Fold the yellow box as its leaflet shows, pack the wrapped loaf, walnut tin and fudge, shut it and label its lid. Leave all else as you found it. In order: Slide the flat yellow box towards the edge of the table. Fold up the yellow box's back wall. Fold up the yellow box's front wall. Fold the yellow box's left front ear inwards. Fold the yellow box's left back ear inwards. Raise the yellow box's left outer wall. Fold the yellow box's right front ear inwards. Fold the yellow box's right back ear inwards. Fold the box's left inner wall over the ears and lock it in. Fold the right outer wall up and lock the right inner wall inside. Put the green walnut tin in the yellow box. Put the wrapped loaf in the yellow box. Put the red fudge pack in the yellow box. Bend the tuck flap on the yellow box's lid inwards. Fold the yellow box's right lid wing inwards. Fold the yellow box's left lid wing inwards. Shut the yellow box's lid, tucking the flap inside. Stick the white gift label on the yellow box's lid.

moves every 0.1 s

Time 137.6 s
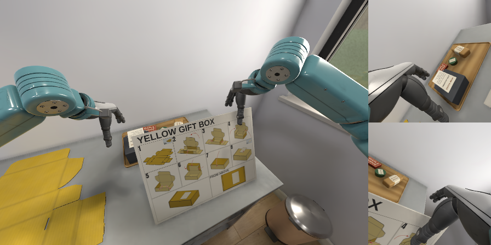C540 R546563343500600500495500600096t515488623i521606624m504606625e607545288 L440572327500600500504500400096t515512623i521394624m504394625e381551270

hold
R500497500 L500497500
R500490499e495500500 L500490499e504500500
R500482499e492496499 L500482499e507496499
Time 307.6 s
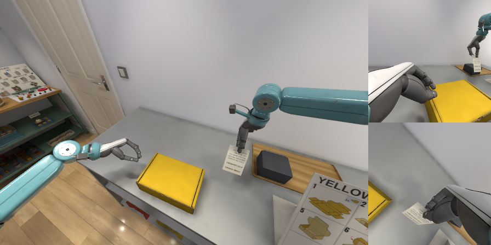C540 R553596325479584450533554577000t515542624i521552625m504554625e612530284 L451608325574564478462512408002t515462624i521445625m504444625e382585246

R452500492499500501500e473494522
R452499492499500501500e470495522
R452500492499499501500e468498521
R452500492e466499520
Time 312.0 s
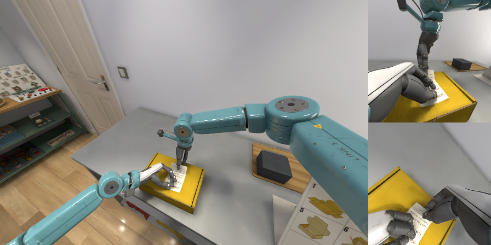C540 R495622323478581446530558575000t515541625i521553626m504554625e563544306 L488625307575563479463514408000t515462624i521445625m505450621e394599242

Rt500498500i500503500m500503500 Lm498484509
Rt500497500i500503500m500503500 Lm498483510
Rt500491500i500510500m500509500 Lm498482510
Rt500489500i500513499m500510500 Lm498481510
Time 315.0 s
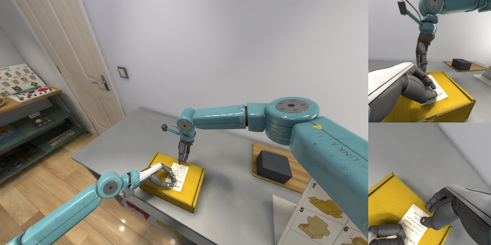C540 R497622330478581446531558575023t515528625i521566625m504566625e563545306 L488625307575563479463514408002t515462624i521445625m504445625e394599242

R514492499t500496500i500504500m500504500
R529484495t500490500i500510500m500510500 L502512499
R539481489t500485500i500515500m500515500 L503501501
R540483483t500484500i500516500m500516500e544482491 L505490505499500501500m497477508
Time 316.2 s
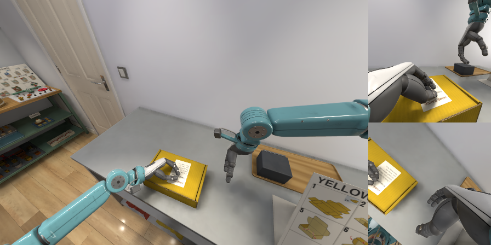C540 R540604304477581446530558575063t515508625i521586625m504586625e610532286 L491624314577562485463524410003t515462624i521445625m504443626e398601245

R500500500 L505489515498500501500m500502499
L509497525497500501500
R501501500 L508507520499500500500
L504513508502500500500
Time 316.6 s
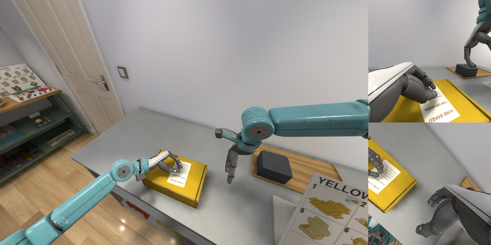C540 R540604304478581446530559575063t515508625i521586625m504586625e610531286 L494623321576562484463522410002t515462624i521445625m504445625e402601251

L500511501
L499506499
L499505500500500500500m500499501
hold
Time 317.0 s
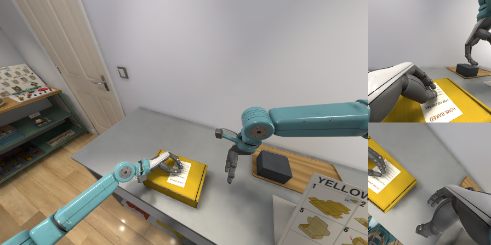C540 R540604304478581446530559575063t515508625i521586625m504586625e610532286 L494625321577562485463525410001t515462624i521445625m504445624e403602251

hold
Lm500498502
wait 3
R500500500 Lm499497502
hold
hold
Lm499496502
hold
hold
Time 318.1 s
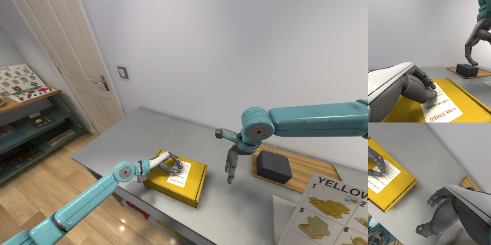C540 R540604304478581446530559575063t515508625i521586625m504586625e610532286 L494625322577562485463525410001t515462624i521445625m504446625e403602251

L499493500t500506500i500494500m500489502
L497481501t500512500i500488500m500482502
L487473506t500516500i500484500m500481500
L475476510498500501500t500518500i500482500m500485499
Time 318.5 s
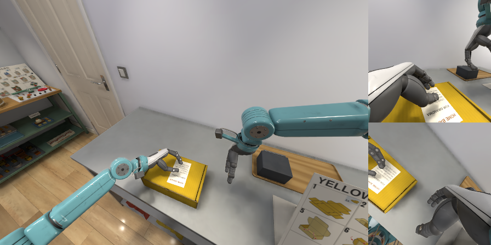C540 R540604304478581446530559575063t515508625i521586625m504586625e610531286 L492618322577562485463524410025t515472624i521434625m504429626e401599252

L464479514497500501500t500518500i500482500m500486499
L457480518497500501500t500514500i500486500m500490499
R500500500 L453482519497500501500
L453482520497500501500i500497500
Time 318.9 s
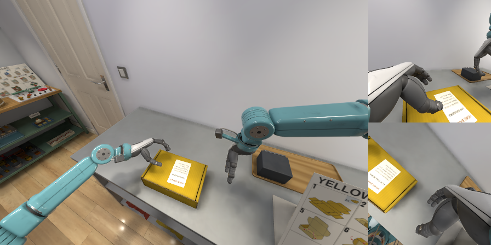C540 R540604304478581446530559575063t515508625i521586625m504586625e610532286 L475610329576563482463520409060t515490624i521415625m504415625e393592254

L453482520496500501500
L453482520496500502500
L453482519497500502500
L457483518497500501500
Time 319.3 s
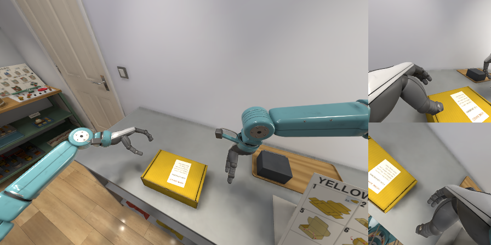C540 R540604304478581446530559575063t515508625i521586625m504586625e610531286 L455602337574564479462514408062t515492624i521415625m504414625e388585258

L473489511
L490496504
hold
hold
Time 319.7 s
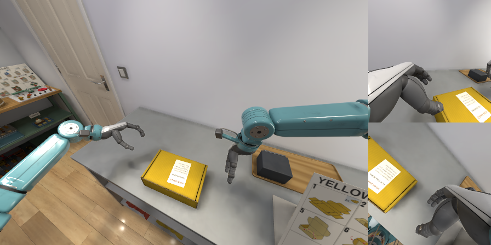C540 R540604304478581446530559575063t515508625i521586625m504586625e610531286 L448599340574563478462513408062t515492624i521414625m504414625e387583260

hold
hold
L520508492
L539514483
L549517479
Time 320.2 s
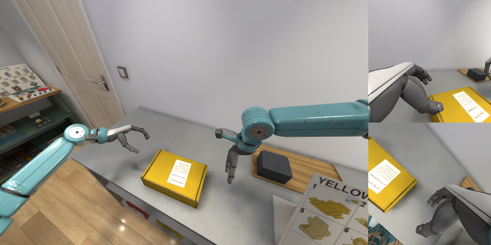C540 R541604304478581446530559575063t515508625i521586625m504586625e610532286 L456602337574564478462512408062t515492624i521414625m504414625e388585258

L548516479
L548517479500500500500e508512497
L548517479
L548516480
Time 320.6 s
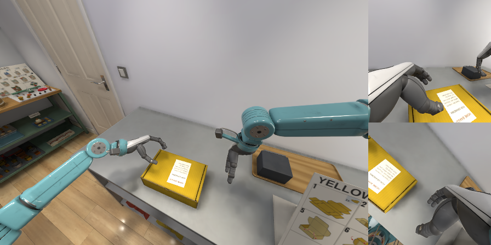C540 R541604304478581446530559575063t515508625i521586625m504586625e610531286 L476609328574564478462512408062t515492624i521414625m504414625e392590256

L547516480
L542517482
L534518485
L520519491
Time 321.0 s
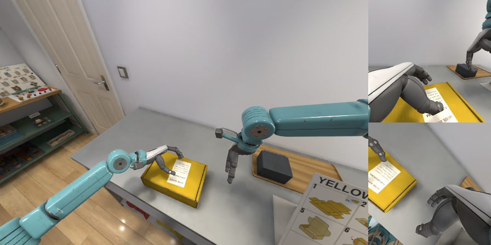C540 R540604304478581446530559575063t515508625i521586625m504586625e610531286 L494616320574564478462512408062t515492624i521414625m504414625e400597256

L507520497
L500519500
L499516500
L500512500
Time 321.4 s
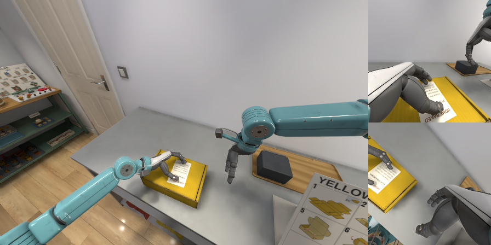C540 R541604304478581446530559575063t515508625i521586625m504586625e610531286 L496624319574564478462512408062t515492624i521414625m504414625e402599254

L500509500
L500506500
hold
Lt498500500m499499501
hold
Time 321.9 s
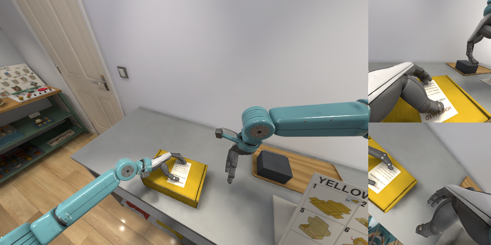C540 R541604304478581446530559575063t515508625i521586625m504586625e610531286 L496625320574563479463513408061t517492624i521414625m505415625e402600254

Lt497500500
L500502499t497506500i500495500m498493501
L500497499499500501500t497513500i500490500m498485501
L500492500t497517499i500485500m498478500
L500486501t498520496i500485499m499478498
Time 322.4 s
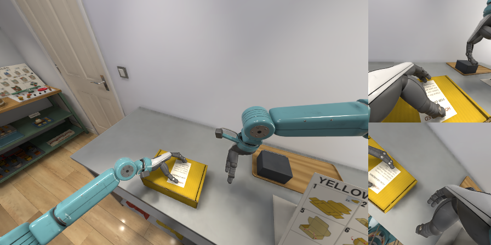C540 R540604304478581446530559575063t515508625i521586625m504586625e610531286 L496624319574564478463512408086t514504624i521404626m503401626e402599254

L499480500t501510498m501491499
L497475501t502504499m501499500
L487474504m501503501
L471478509t501499501
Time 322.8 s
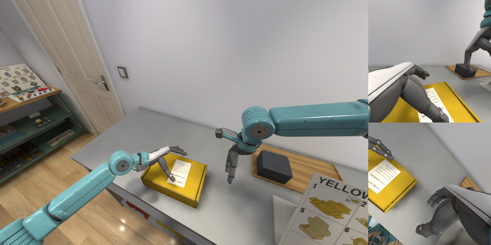C540 R540604304478581446530559575063t515508625i521586625m504586625e610531286 L493614320574564478463512408096t515513622i521394624m504392625e399597256

L457483513
L450486515
L448487516t500499500
L447486516
